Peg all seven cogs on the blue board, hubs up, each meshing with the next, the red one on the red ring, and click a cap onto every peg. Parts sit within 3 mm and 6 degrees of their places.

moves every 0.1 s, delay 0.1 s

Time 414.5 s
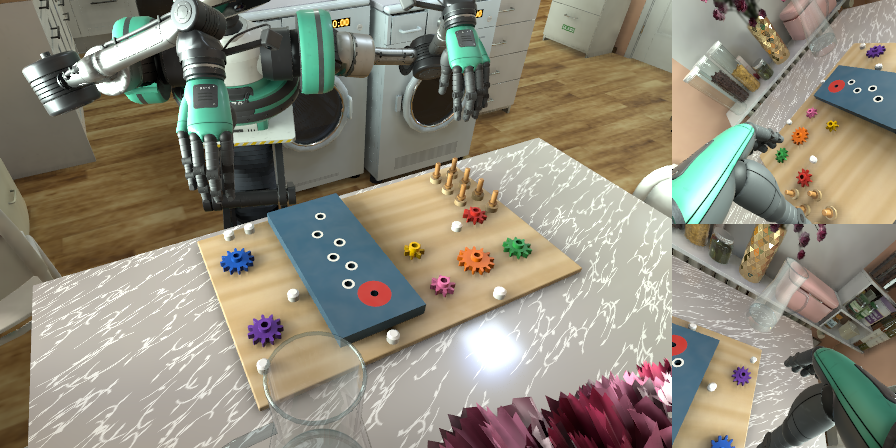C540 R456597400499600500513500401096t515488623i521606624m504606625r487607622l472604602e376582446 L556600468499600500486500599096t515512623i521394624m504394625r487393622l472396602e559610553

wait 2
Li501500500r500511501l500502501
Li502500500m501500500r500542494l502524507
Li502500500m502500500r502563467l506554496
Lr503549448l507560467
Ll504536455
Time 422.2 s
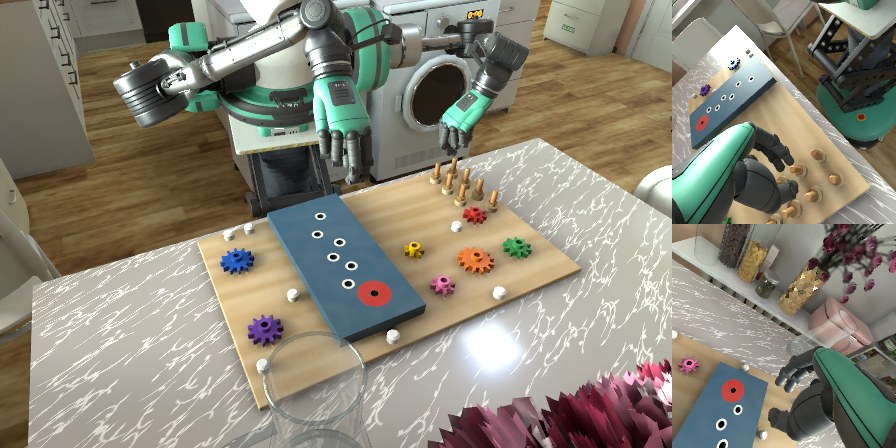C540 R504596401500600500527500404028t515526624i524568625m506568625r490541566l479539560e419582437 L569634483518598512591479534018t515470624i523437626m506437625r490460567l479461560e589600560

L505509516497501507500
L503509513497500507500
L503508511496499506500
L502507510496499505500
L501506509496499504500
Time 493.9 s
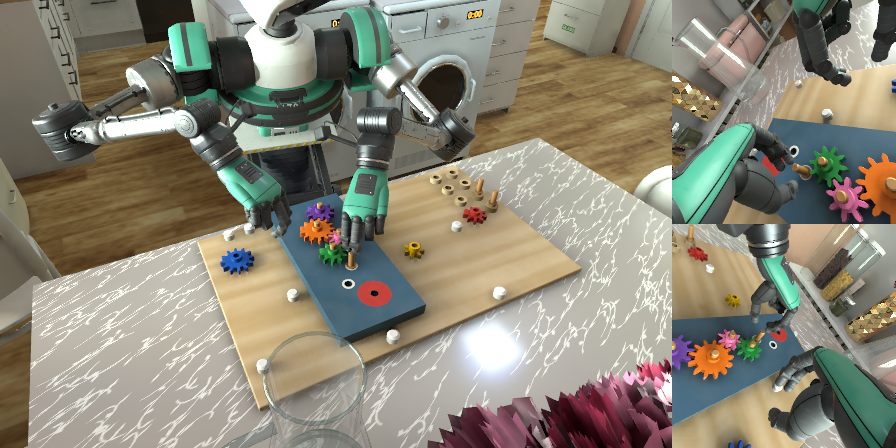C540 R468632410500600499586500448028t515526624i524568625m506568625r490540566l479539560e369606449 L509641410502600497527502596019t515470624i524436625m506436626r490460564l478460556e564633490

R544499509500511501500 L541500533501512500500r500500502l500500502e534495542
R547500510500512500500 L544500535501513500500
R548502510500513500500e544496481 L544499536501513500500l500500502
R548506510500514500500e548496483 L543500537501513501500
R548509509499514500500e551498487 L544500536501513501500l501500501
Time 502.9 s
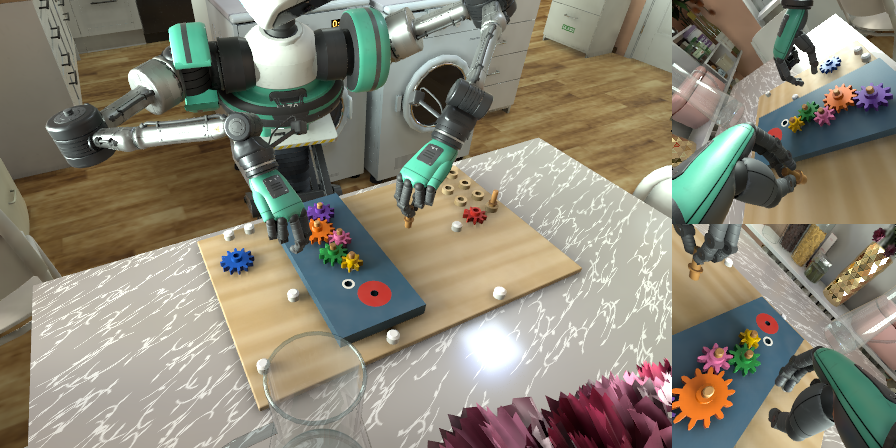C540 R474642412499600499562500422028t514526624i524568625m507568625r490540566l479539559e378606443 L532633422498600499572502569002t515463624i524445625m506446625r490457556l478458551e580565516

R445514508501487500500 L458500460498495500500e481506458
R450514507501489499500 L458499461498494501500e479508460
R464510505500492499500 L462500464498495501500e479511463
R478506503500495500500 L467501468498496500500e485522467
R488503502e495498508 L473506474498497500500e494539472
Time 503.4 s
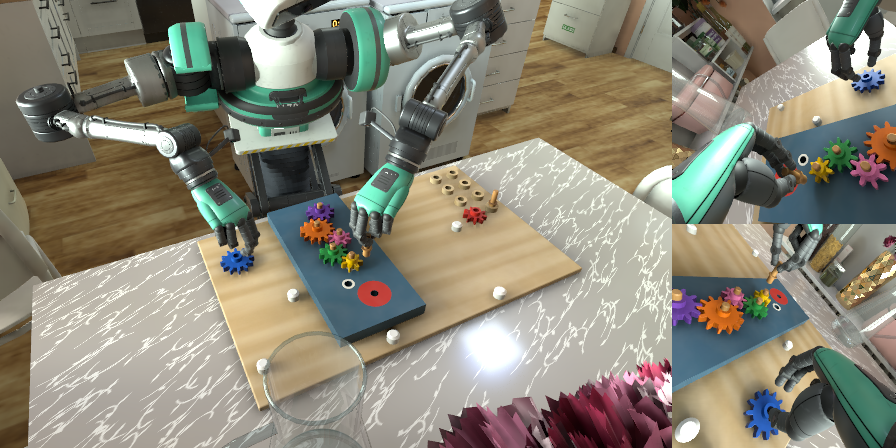C540 R450649415500600499576499436028t514526624i524568625m507568625r490540566l479539559e354604464 L511634403498600498565503575002t515463624i524445625m506446625r490457556l478458551e570569494

R495501501501499500500e497500504 L480515481e500554477
R499500500 L489519488499498500500e502551485
L496513494e501529494
L498510500t501492498i499505499m500503499e501511499
hold
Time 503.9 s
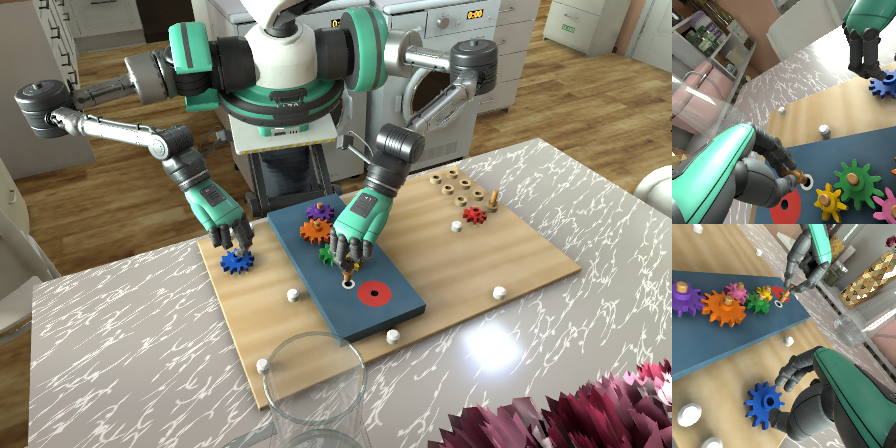C540 R448649415500600499577500437028t514526624i524568625m507568625r490540566l479539559e352603467 L504641395498600497563504578002t515463624i524445625m506446625r490457556l478458551e569590484

Lm500504498
L501500500i498505498
hold
R500503500 L500500500
R500508500 L501502499
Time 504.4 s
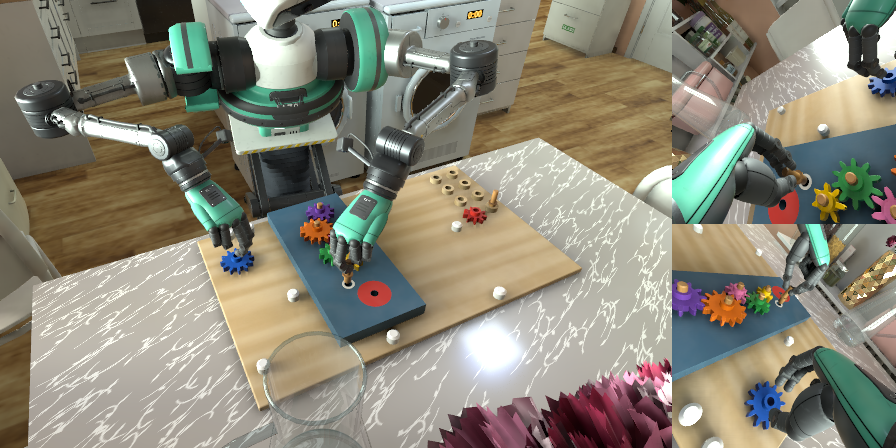C540 R448649415500600499577500437028t514526624i524568625m507568625r490540566l479539559e352604467 L504641395498600496563504578003t515463624i524445626m507446625r490457556l478458551e569590484

R500512500 L501503499
R500512500 L501503500
R500510501 L500502500
R499508501 L500502501
R500505500t501505500i500496500m500495500 L500502500
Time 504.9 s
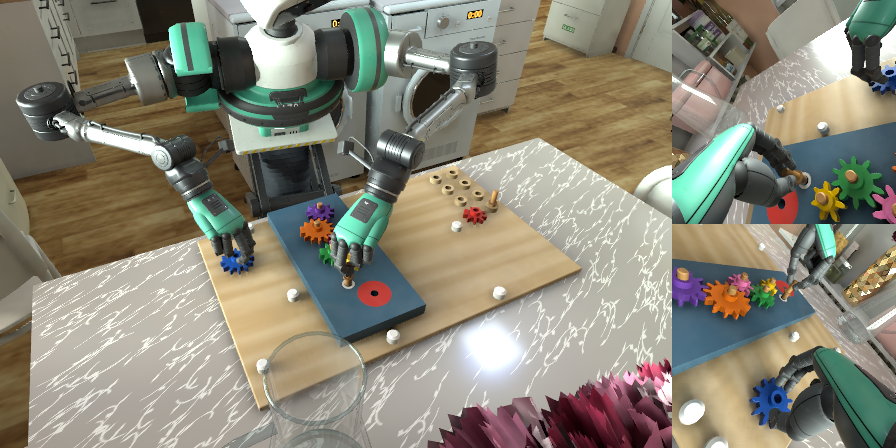C540 R448655415500600500577500437028t514526624i524568625m507568625r490540566l479539559e352605467 L505643395498600496563504578003t515463624i524445626m507446625r490457556l478458551e569591484

R500503500 L500503500
Rt500505500i500496500m500495500 L500503500
Rt500504500i500496500m500495500 L500503501
Rt500505500i500496500m500495500
Rt500500499i500496501m499500500 L500501500
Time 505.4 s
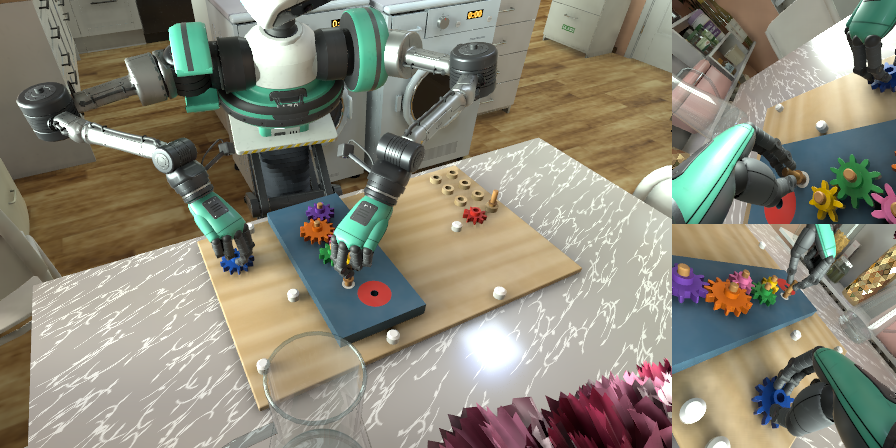C540 R448656415500600500577500437017t515531625i524562625m507563626r490540566l479539559e352605467 L505644395498600496563504578003t515463624i524445626m507446625r490457556l478458551e569591484

Rt500500499i499496500
Rt500505499i499500500m500496499
Rt501512498i499498499m500494498r500500498l500501499
Rt501513497m500494498r500500497l501500497
Rt501511497i499497498r500500497l501500497
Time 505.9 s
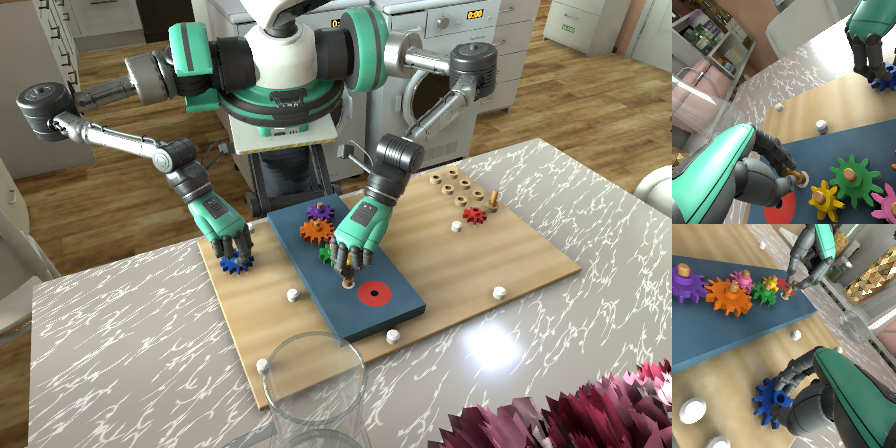C540 R448656415500600500577500437014t515532625i524560626m506562626r490540565l479539559e352605467 L505645395498600496563504578003t515463624i524445626m507446625r490457556l478458551e569591484

Ri499496498r500500497l501501497 L500502500
Rr500500497l501500498 L500507501
R500498500m500493498r500500497l500500498 L500509501t500496499i499503499m500502499
R501494500t500511497r500500497l500500498 L500507501t500501500i500501500m500501500
R507485497m500493497l500500498 Li500499500m500499500
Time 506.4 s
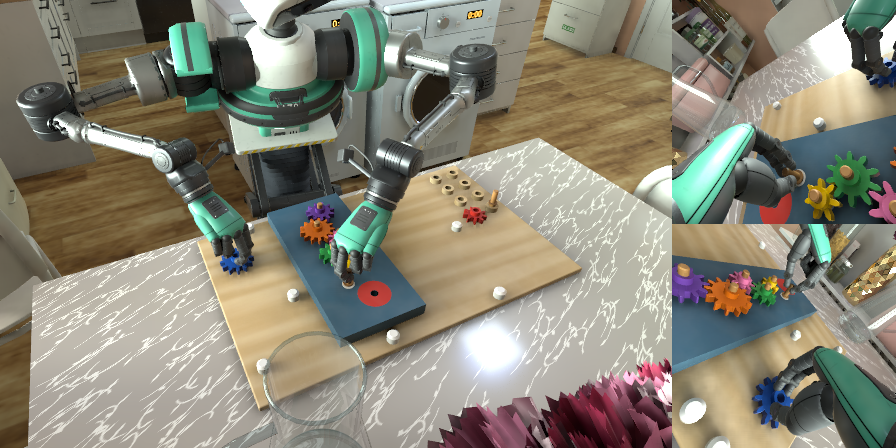C540 R448656415500600500577500437014t516532624i523561625m507562626r490540560l479540554e352605467 L505647395498600496563504578004t515464625i524444626m507445625r490457556l478458551e569592484

R517476494m499493497r500501497l500501498 Lt500501500i500498500m500498500
R528470490500501501500 L500498500t500501500i500498500m500497500
R538468487500502501500t500512497l500501499 L500492499t500503500i500497500m500497500
R545473485500502500500m500493497r499501499l500501499 L501486500t500506500i500493500m500491500r500500503l501502502
R547481484500502500500i500495499e541498465 L502482502500499500500t500504500i500494500m500493500r500501504l500501503
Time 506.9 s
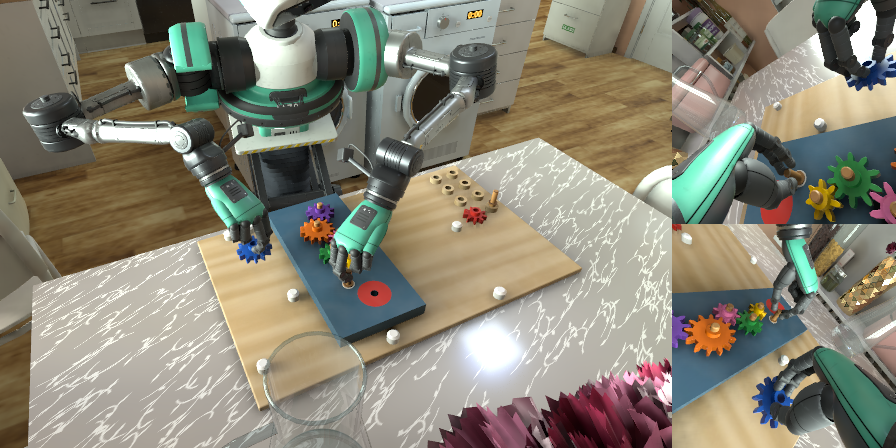C540 R461642410499600500576500435014t515533625i523560625m506562626r490541557l478541552e361606456 L505646395498600496563505578011t515467625i524441626m507442625r490457556l478458551e569592484

R547489484500503500500e544497469 L508485507500498499500i500497500m500496500r500503504l501502506e504481508
R547495484499503500500t500513496m500492497r500501499e544498473 L518491514500495500500r500502505l500501504e511477517
R547499484499503500500 L529498523501492500500r500501505
R548501484r500501499 L538501530501490500500r500499503l500500502e525488535
R546499484499502499500m499492496 L544500533501489500500r500500502e526486541
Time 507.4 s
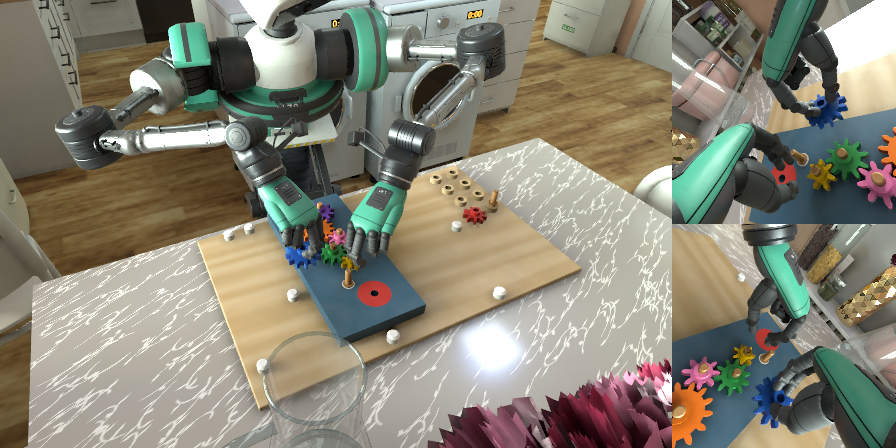C540 R486639402499600501573501432013t515533625i524560625m507562626r490542556l478541551e384605440 L514641402499600496556504583019t515470625i524436626m507436625r490460564l478460557e574584491

R542499485499502499500 L545500535501488500500r500500502e524492544
R533501488499502499500 L544501535502488500500l500500501e524502547
R523500492499502499500 L544500534502488500500
R512502495 L544502535502488499500
L544500535501488499500
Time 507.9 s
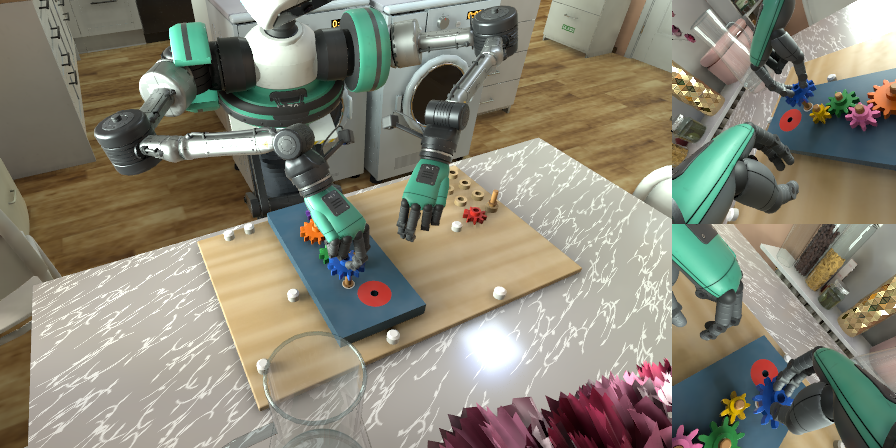C540 R504639396500600501571501430013t515533625i524560625m506562625r490543556l478541551e404605435 L537642420498600497536503593019t515470625i524436626m507436625r490460566l478460559e587582514

R500500500 L545501535501488499500l501501501
L546501535502488499500
L546501535502488500500
L546501534502487500500
L546501534502487499500
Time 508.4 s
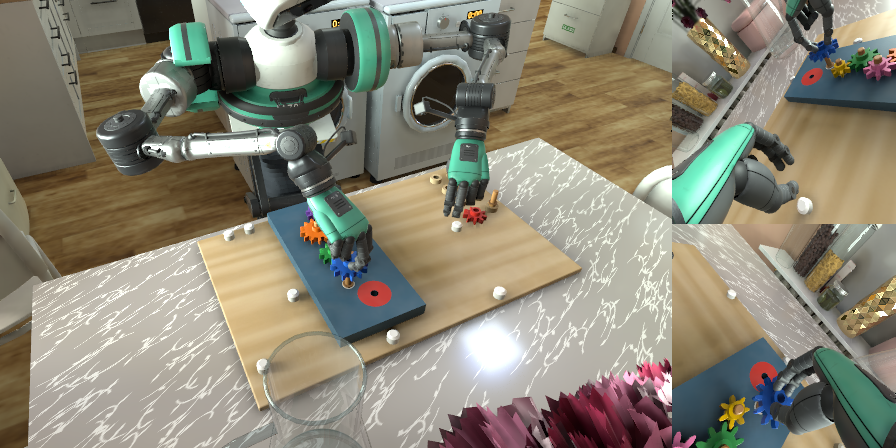C540 R504639396500600500571500429013t515533625i524560625m506562625r490543556l478541551e405605435 L560642438499600498515503599019t515470625i524436626m507436625r490460566l479461560e592593541

R500499500 L546500535502488499500
L545500534502488499500e490525537
L543500533502489499500e488520531
L536500528502491499500
L525499519501493499500
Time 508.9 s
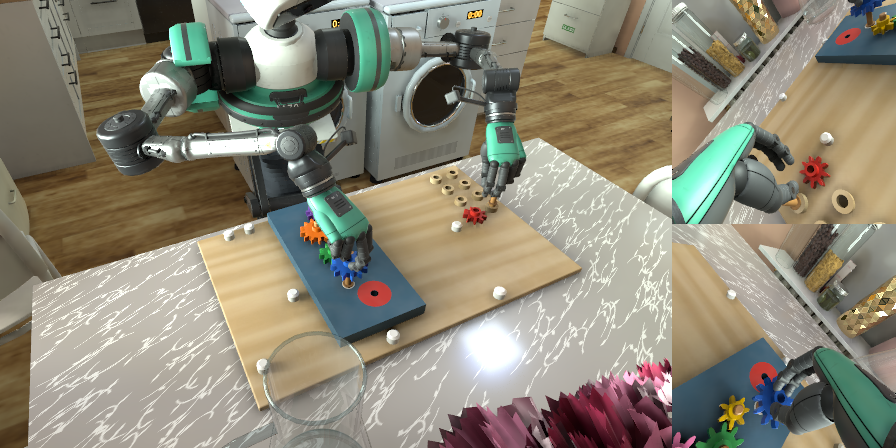C540 R504639395500600500571500429013t515533625i524560625m506562625r490543556l478541551e405605435 L583643456499600499494501600019t515470625i524436626m507436625r490460566l479461560e588608562

L515500510501496499500
L507500504
hold
hold
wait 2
Le499510497
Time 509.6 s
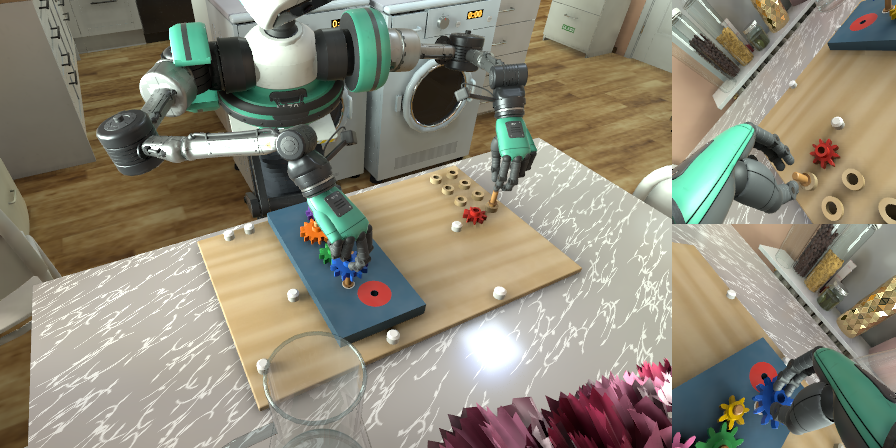C540 R504639395500600500571500429013t515533625i524560625m506562625r490543556l478541551e405605435 L588643459499600500489500599019t515470625i524436626m507436625r490460566l479461560e585611566

Le498519495
L500499500e497522494
Le496523494
Le496522492
Le495524491
